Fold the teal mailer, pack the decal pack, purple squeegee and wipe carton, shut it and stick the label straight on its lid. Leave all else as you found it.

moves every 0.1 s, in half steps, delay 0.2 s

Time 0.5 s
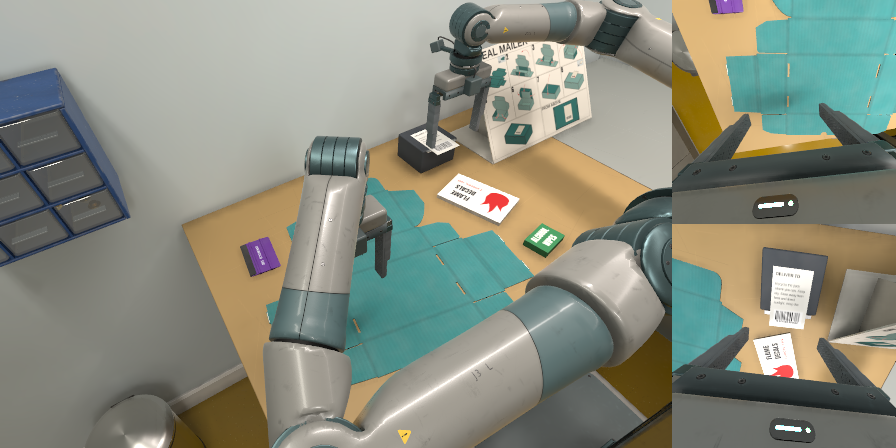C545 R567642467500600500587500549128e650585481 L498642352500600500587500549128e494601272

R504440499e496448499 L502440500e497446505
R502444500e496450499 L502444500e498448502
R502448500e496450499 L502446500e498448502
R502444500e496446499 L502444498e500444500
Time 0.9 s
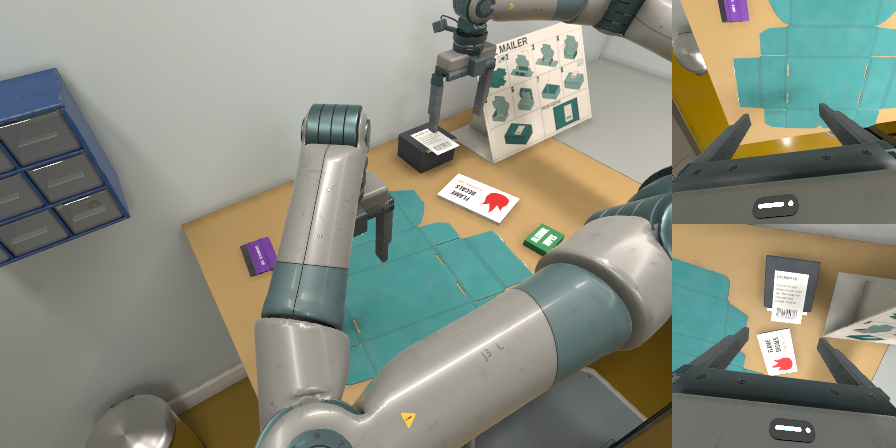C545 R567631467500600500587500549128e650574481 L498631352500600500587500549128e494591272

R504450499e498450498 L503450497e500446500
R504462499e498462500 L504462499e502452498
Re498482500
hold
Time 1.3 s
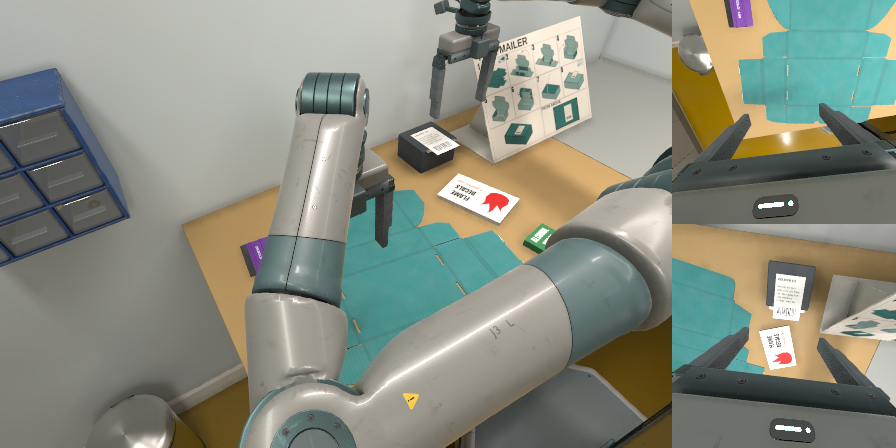C545 R567621467500600500587500549128e650565481 L498621352500600500587500549128e494582272

hold
hold
hold
R503496497
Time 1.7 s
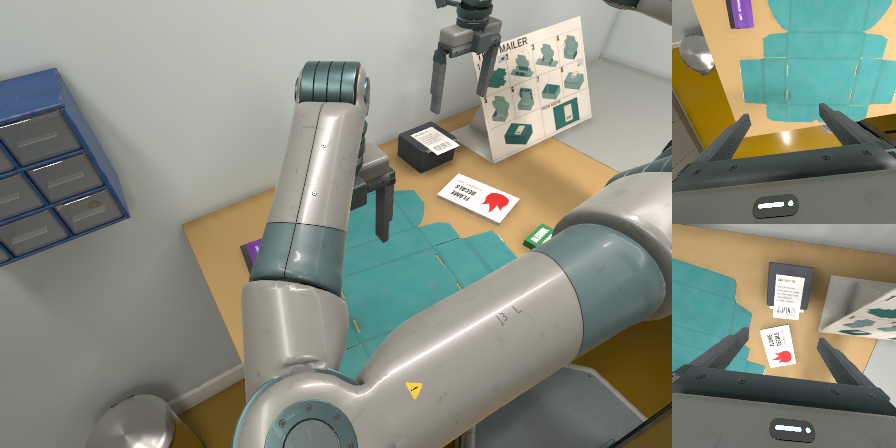C545 R567619467500600500587500549128e650562482 L498619352500600500587500549128e494578272

hold
B498504499
B494511498
B489519496
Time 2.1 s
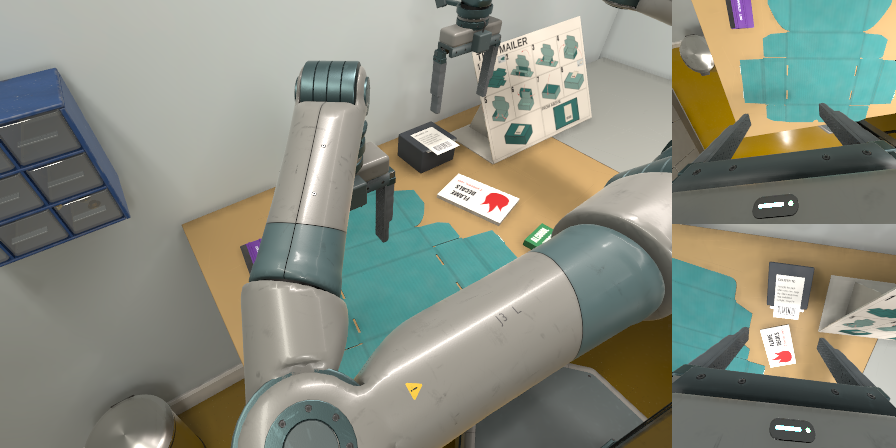C545 R567619467500600500587500549128e650562481 L498619352500600500587500549128e494578272

B485527495
B482534494
B479540492
B476545491
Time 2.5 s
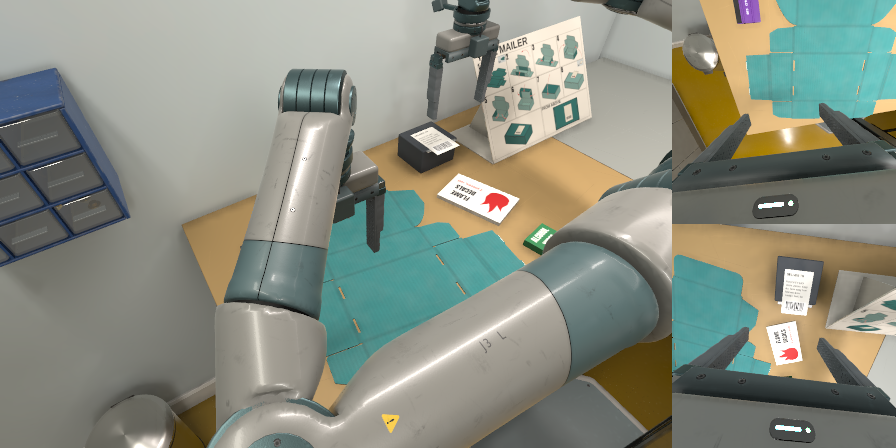C545 R563619459500600500588500548128e647562474 L493619346500600500588500548128e489579266

B473550490
B471554489
B470557488
B469560488
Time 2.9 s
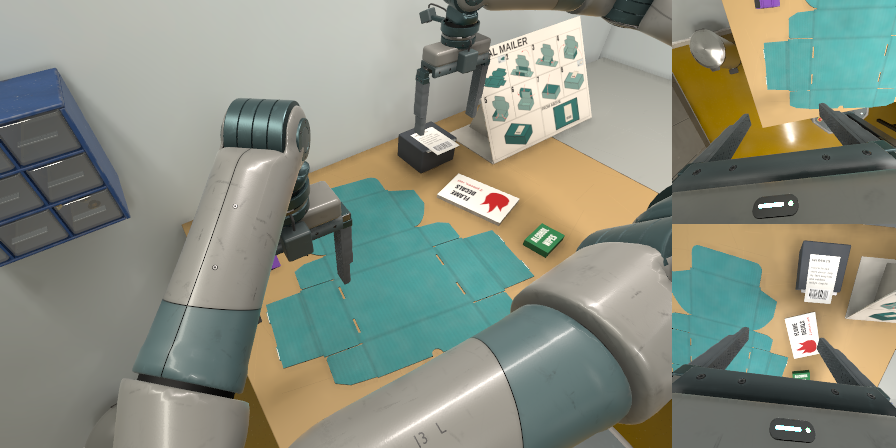C545 R554619442500600500589500545128e639562456 L481619331500600500589500545128e475578252

B467562488
B467562488
B467562488
B468561488
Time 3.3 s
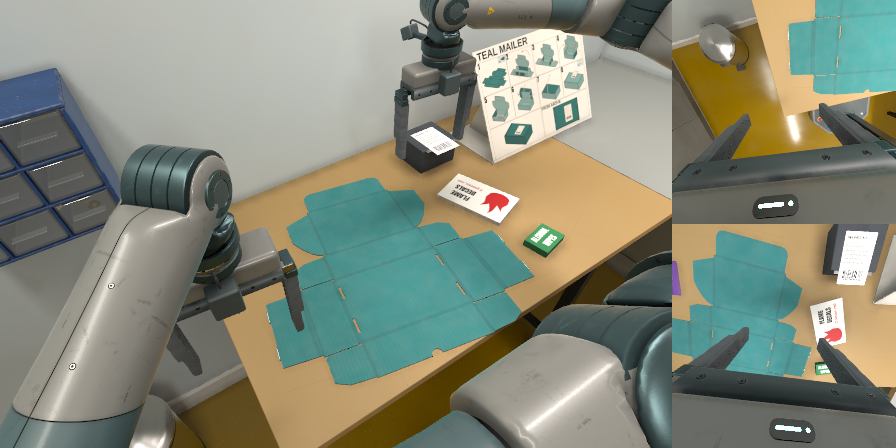C545 R539619418500600500591500541128e624562426 L462619310500600500591500541128e451578230

B469558488
B470555489
B472551490
B475547491
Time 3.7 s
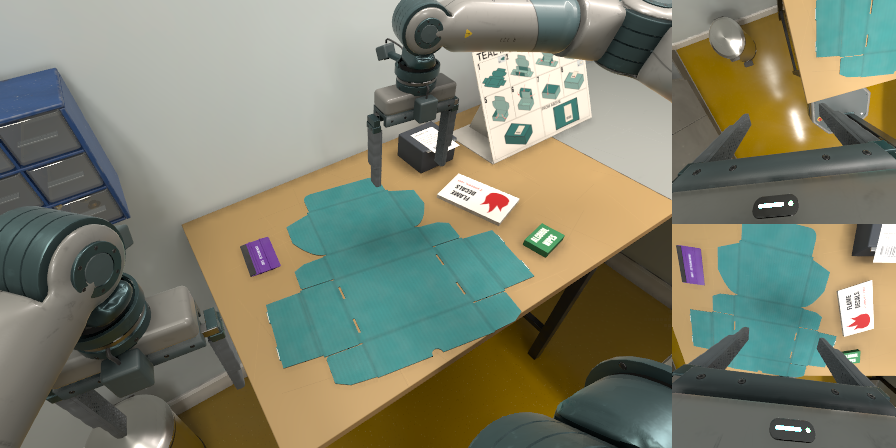C545 R526619398500600500592500538128e611562402 L445619292500600500592500538128e431578213

B478541492
B481535493
B485528494
B489521496
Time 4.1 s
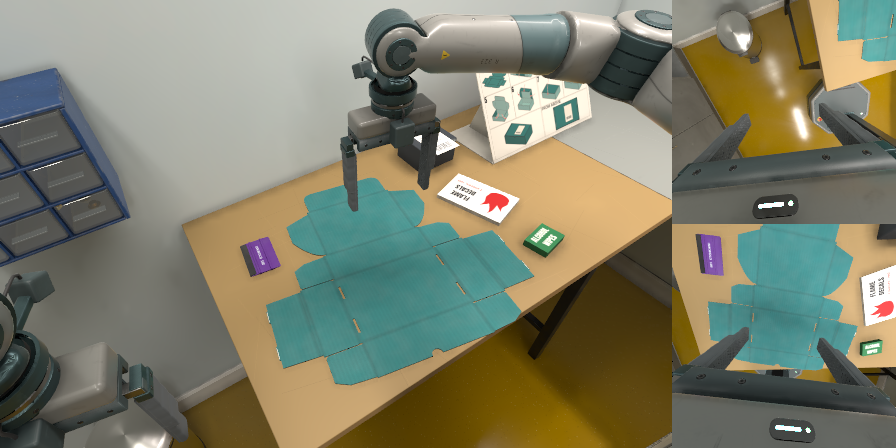C545 R517619384500600500593500536128e603562389 L433619281500600500593500536128e420578203

B493513497
B497506499
hold
hold
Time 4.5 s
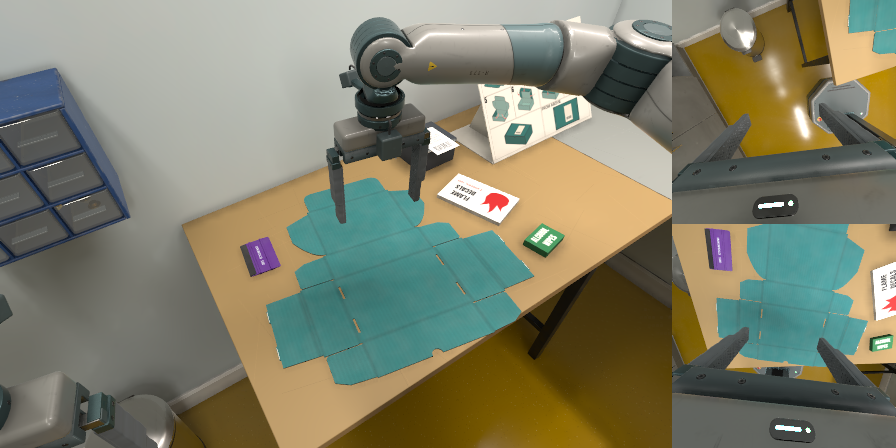C545 R513619378500600500594500535128e598562380 L428619275500600500594500535128e412578197

hold
hold
hold
hold
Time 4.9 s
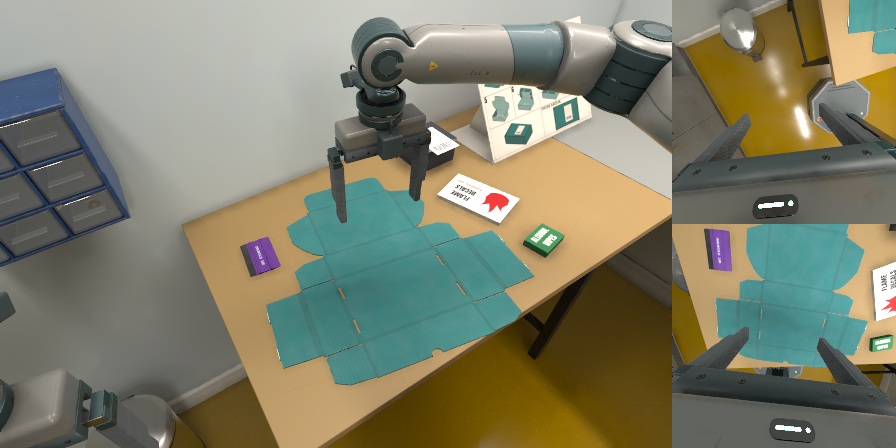C545 R513619379500600500594500535128e598562380 L428619276500600500594500535128e412578197

hold
hold
hold
hold
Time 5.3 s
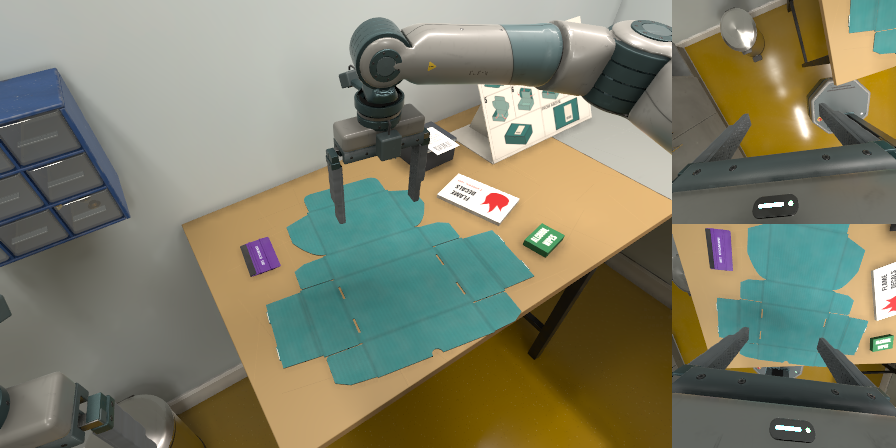C545 R513619378500600500594500535128e598562380 L428619275500600500594500535128e412578197

L502498502502500500500
L503500503
L504500509504502499500
L506500511506504499500
L507500515508504498500
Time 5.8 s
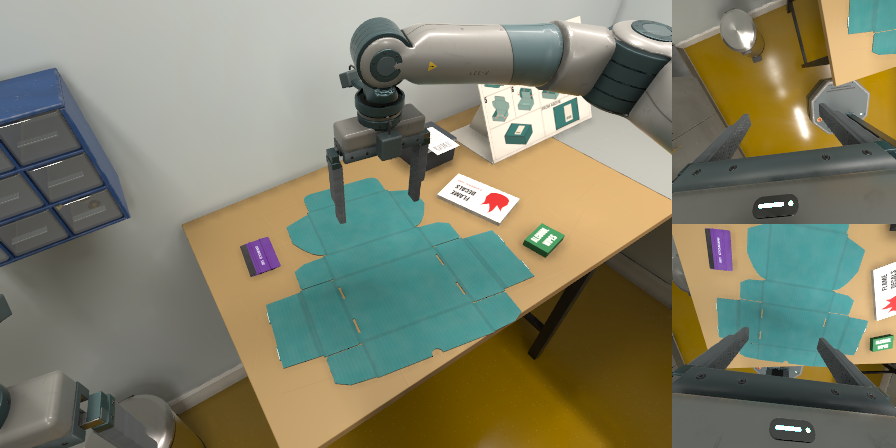C545 R513619378500600500594500535128e598562380 L428619276501600501594499535128e412578197

L508502519508504500500
L508502521510506500500
L509502525512506499500
L508502529512506498500e500510502
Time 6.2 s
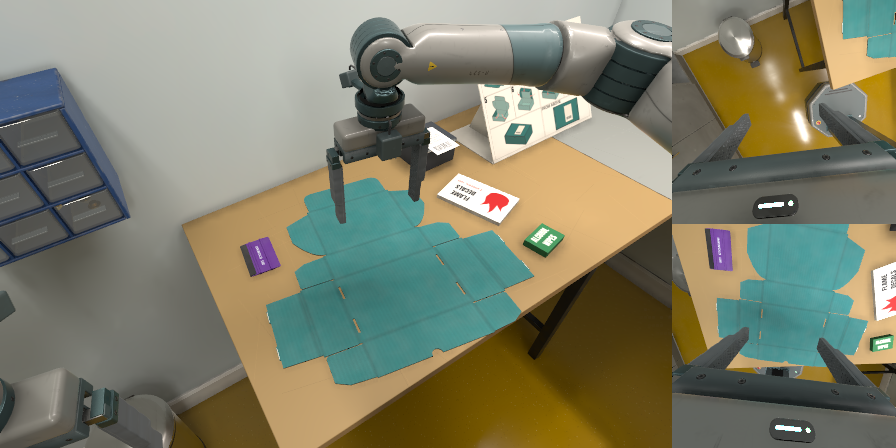C545 R513619378500600500594500535128e598562380 L429620279501600504594497533128e412579196

L509502533514508499500
L510500537516508499500
L512500538518510498500
L513498542518510498500
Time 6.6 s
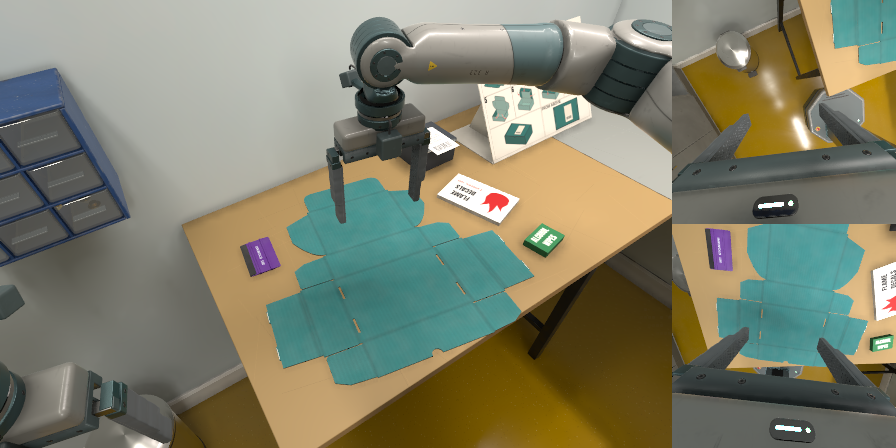C545 R513619378500600500594500535128e598562380 L430621284502599512596494528128e412580197

L513498544520510498500e500510508
L514498548520512500500e497512507
L515496550522512499500e499512504
L517494552525514501500e500512508
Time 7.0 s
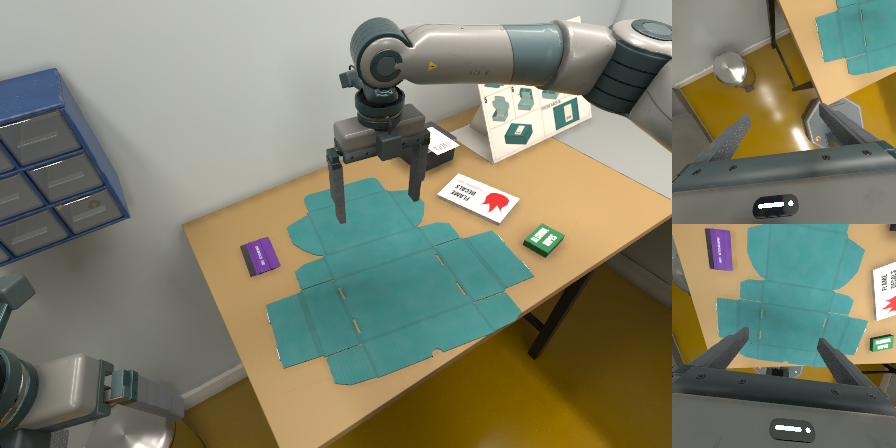C545 R513619378500600500594500535128e598562380 L432621291505597522597490522128e411580197

L518490555525514501500e497510507
L520488557527514500500e499510504
L521484559529516500500e500508508
L521482561529516502500e498512509
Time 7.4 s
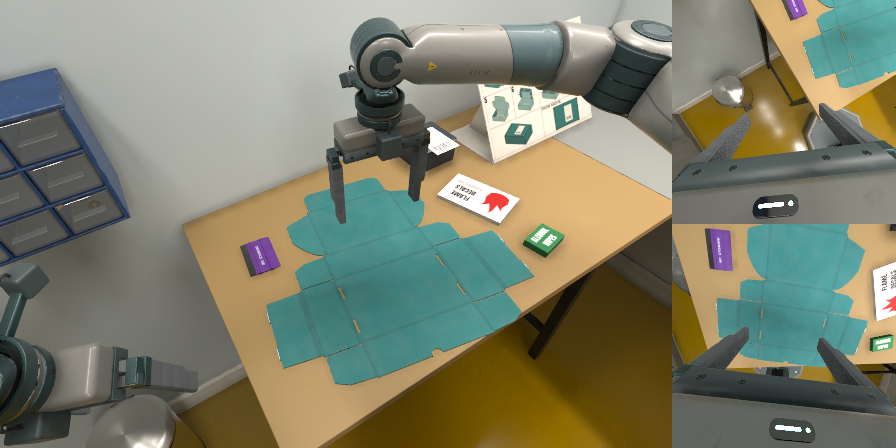C545 R513619378500600500594500535128e598562380 L434621301507593535599488512128e411583198

L523480561531516502500e499514506
L524474564531518502500e497512507
L526472564533518503500e498512511
L530470563534518505500e497514513
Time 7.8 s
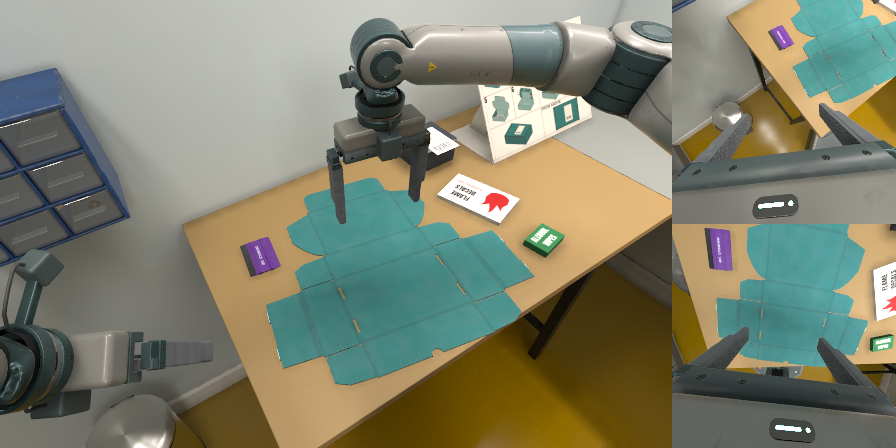C545 R513619378500600500594500535128e598562380 L437618312511586549599488500128e411584200

L532464563536518505500e498514509
L534458562538520504500e499510515
L536456562538520506500e497512515
L537452560539520508500e495514515
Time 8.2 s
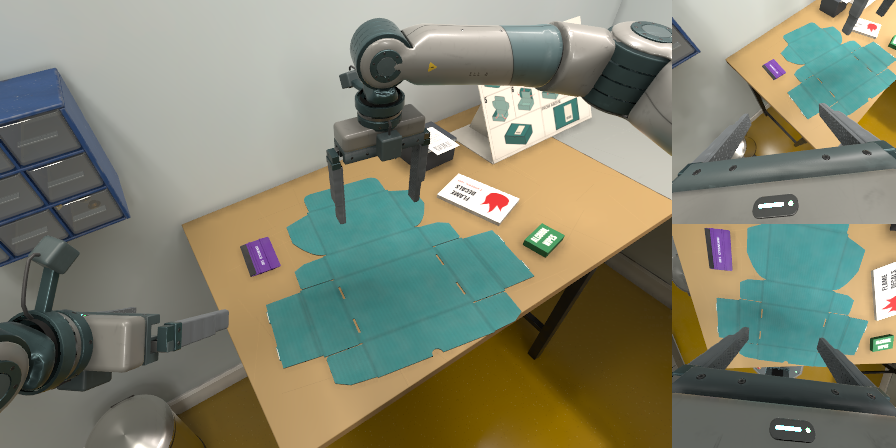C545 R513619378500600500594500535128e598562380 L442613324515575564599491486128e410586202

L539446557540520508500e497512517
L540442553540520508500e497512517
L543438550541520510500e495512517
L546436545543520509500e496512519
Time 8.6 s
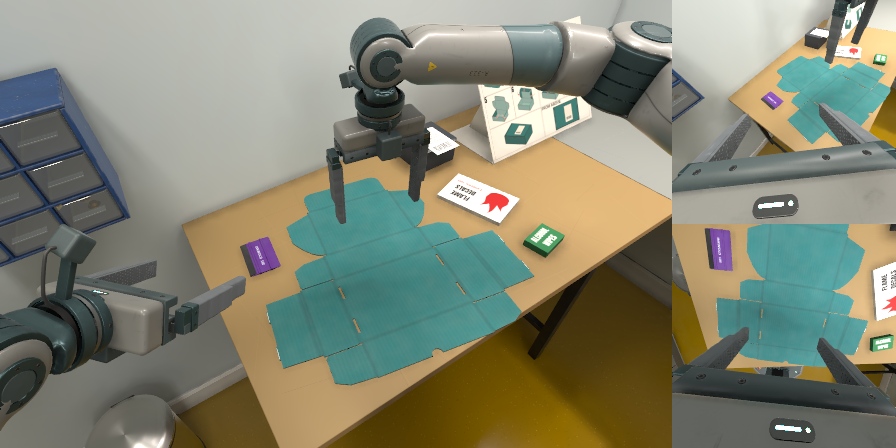C545 R513619379500600500594500535128e598562380 L449604337523557579596502471128e410588205

L550432543543520511500e494510522
L553430536545520511500e496508519
L554426532545520511500e497508525
L554424525545520511500e494508522
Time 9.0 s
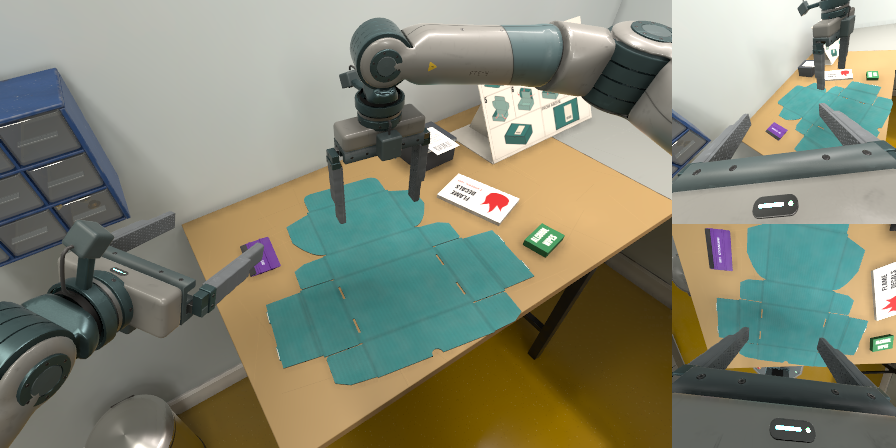C545 R513619378500600500594500535128e598562380 L457593345530537588591517462128e409589209

L554424521546520513500e496512528
L523436530551512528500e496518528
L480456551555502548500e498534537
L451478568559492565500e499550545
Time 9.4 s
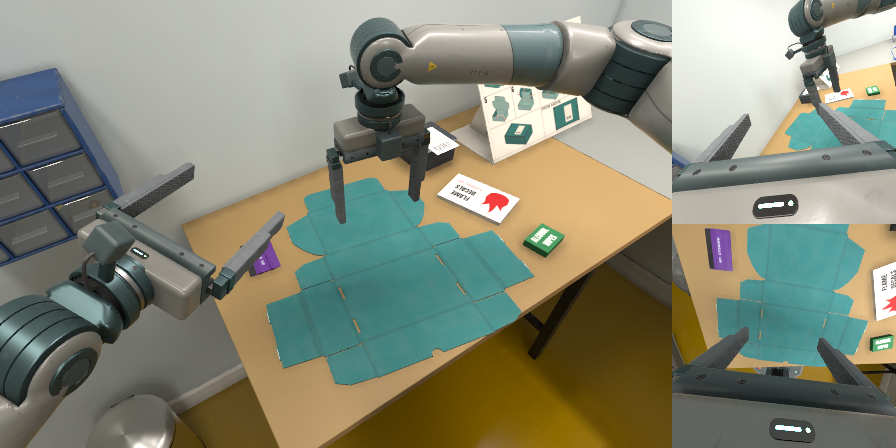C545 R513619378500600500594500535128e598562380 L465581350538517591585532458128e408590212

L444492575559486575500e504562556
L454500573556484580500
L468506570552486583500
R503498497 L484512567551486585500
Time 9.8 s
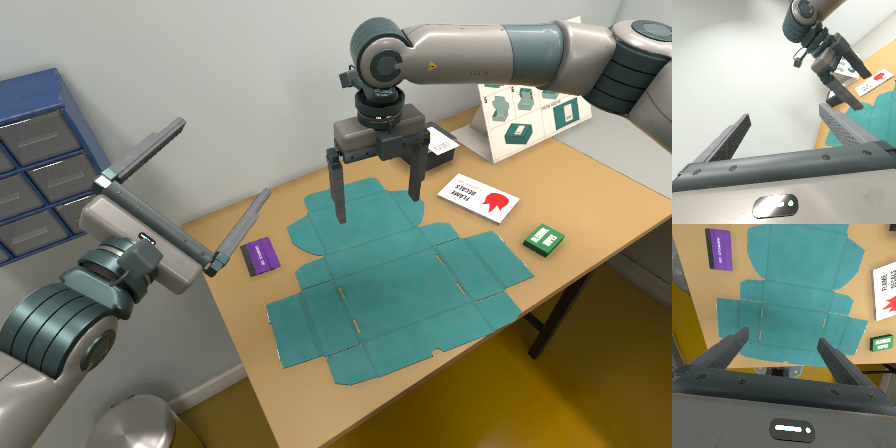C545 R513619379500600500594500535128e598562380 L459576360535497594566571478128e408597219

L500518566549488588500
L516528564548490590500
L530534563544492593500
L544542562543494595500
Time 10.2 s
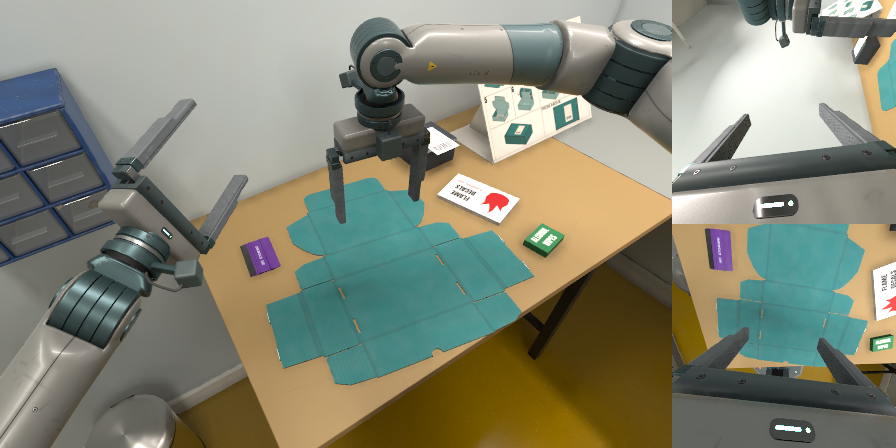C545 R513619378500600500594500535128e598562380 L454578375533482593514598514128e410608233

L558548559543496597500
L569556557544498599500
L577564555544502599500
L585574552542506600500
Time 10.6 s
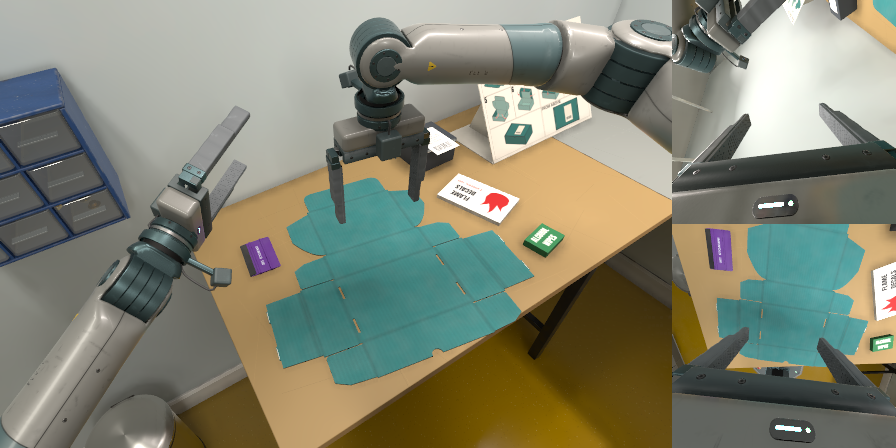C545 R513619378500600500594500535128e598562380 L461585385540479589464586537128e411611243

L590582548542510600500e522512583
L591590544542514600500e523508581
L592598540542516600500e523502581
L587606535542520600500e523494579
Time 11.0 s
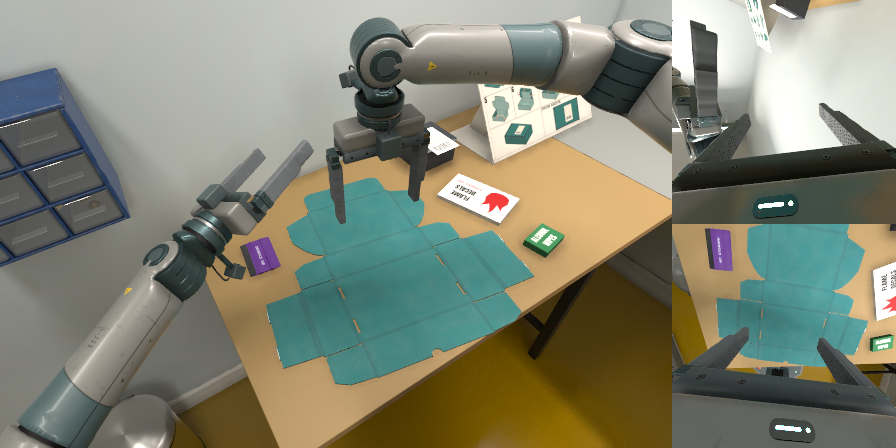C545 R513619378500600500594500535128e598562380 L475598395554485583426537556128e415614257

L587600524539524596500
L591566507534534581500
L596528488526542566500
L591508475518546555500e508436568
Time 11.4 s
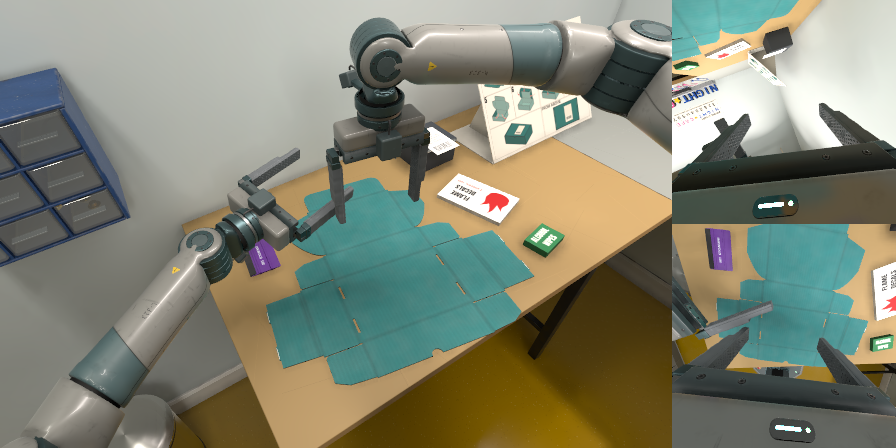C545 R513619378500600500594500535128e598562380 L493619402570504572433467567128e419613274

L579506467515544552500e507430564
L564512466515544552500e509426560
L550518465515542552500e512432557
L536520466513542550500e513430552
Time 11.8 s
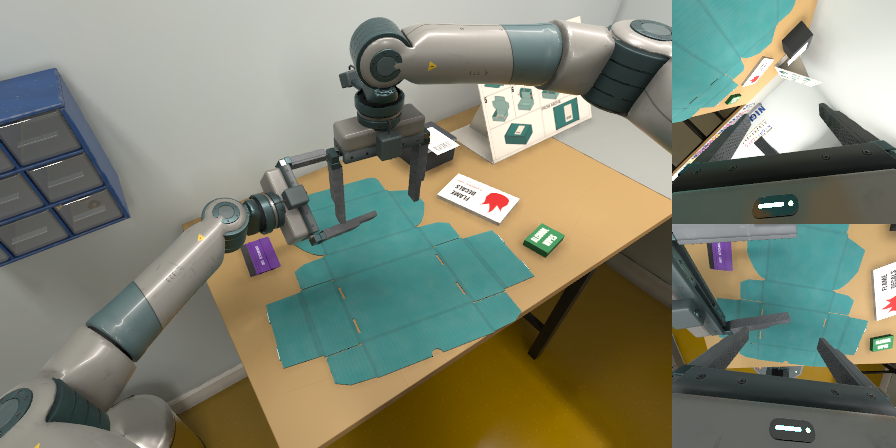C545 R513619378500600500594500535128e598562380 L506621399581521555465442574128e420604282

L524522466511540551500e514430548
L509520467510538549500e516428546
L498520470508536549500e517432539
L486520470508532547500e515434534
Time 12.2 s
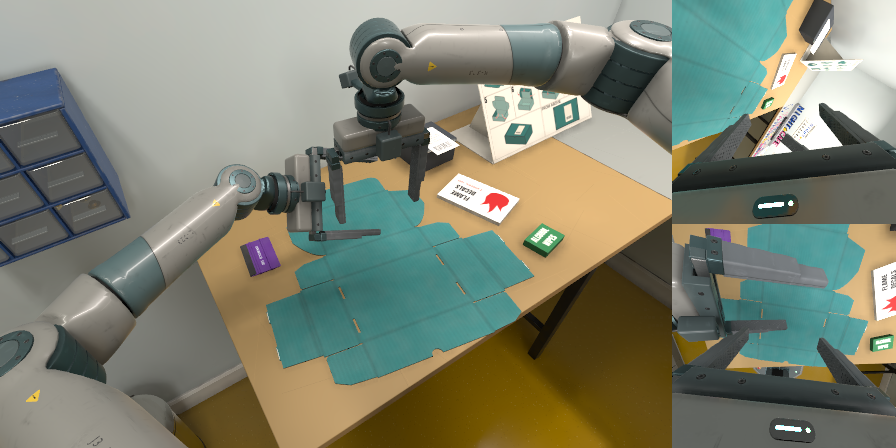C545 R513619378500600500594500535128e598562380 L513625393583543536505430572128e422591291

L478518474506530548500e517434531
L470514476506530546500e516434529
L461510480503528544500e520432528
L455506481503526542500e520438524
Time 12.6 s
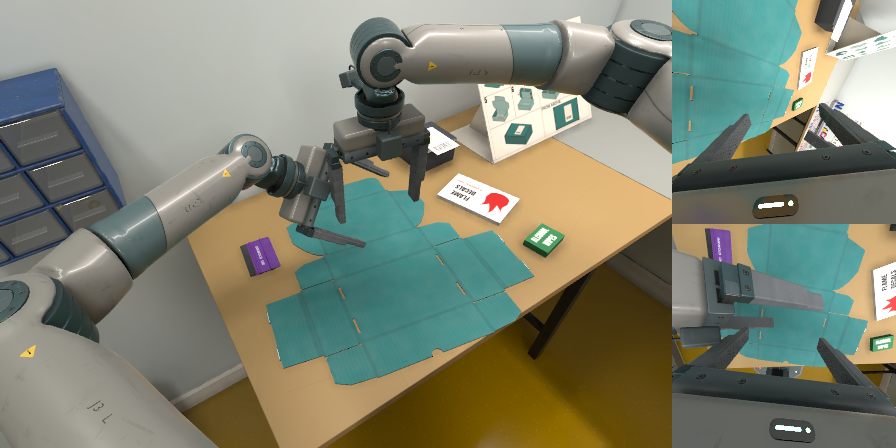C545 R513619378500600500594500535128e598562380 L511629388573564522539433563128e424579296

L452502484502522540500e519442521
L448498485500520541500e521444520
L446494487500518539500e520444516
L446490487499518535500e519448514
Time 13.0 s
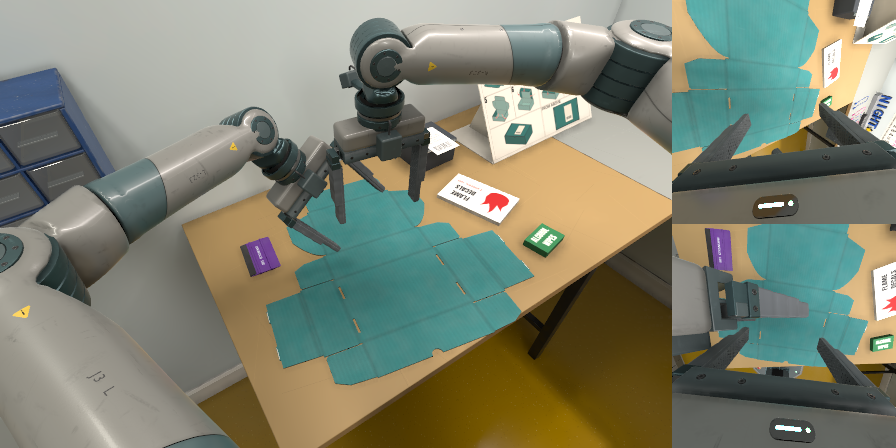C545 R513619378500600500594500535128e598562380 L503631384557581513565446553128e426567300

L447488489499516533500e519454514
L448486488498514531500e516458509
L451484490498512529500e516462509
L453482492500510527500e516464509
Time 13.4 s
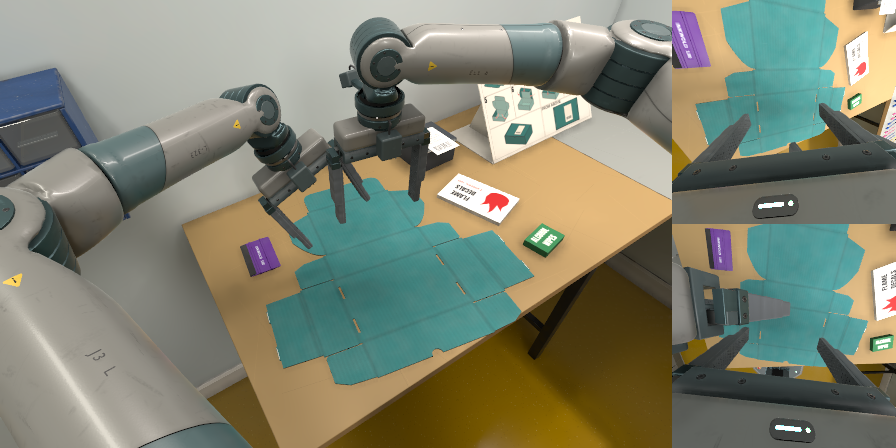C545 R513619378500600500594500535128e598562380 L493630383539592508581462545128e429557301

L456482493499510525500e516466507
L460482494499508523500
L464482493498506519500
L470482494497504517500
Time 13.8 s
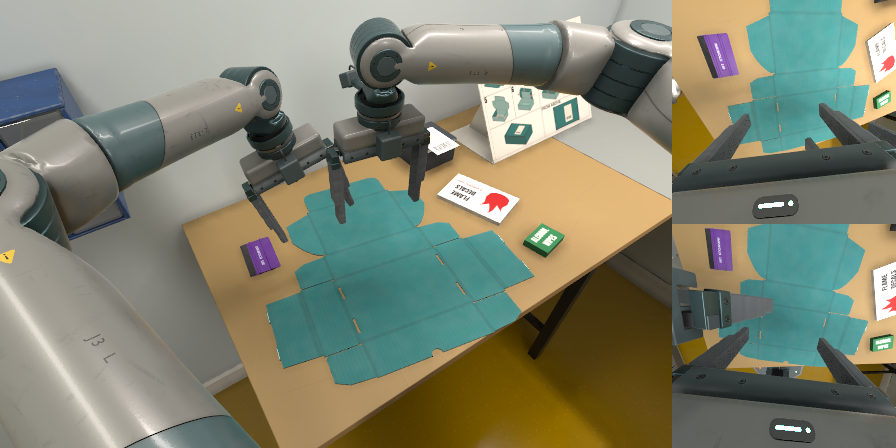C545 R513619378500600500594500535128e598562380 L484627381523597505589476539128e431550301

L474486493499504515500
L480488494499504513500
L485490495
L491490498499502506500e509490506
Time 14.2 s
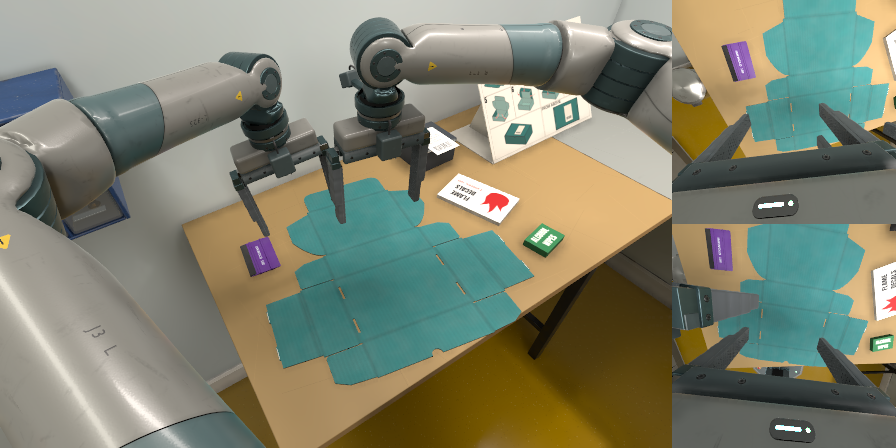C545 R513619378500600500594500535128e598562380 L478625380513599504592487536128e433546302

L496494499
hold
L502498498
hold
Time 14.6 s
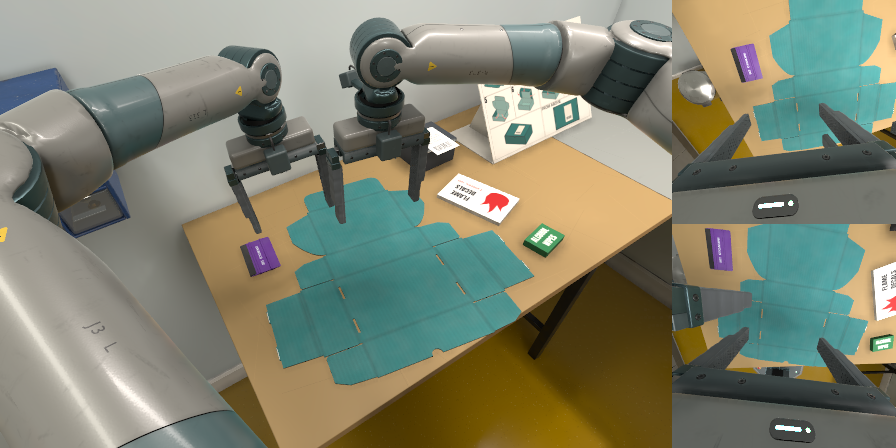C545 R513619378500600500594500535128e598562380 L475623380509600503593491534128e433544301

hold
hold
hold
L503496497
L505496497
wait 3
R531524520500500502487 L502532500500500500481
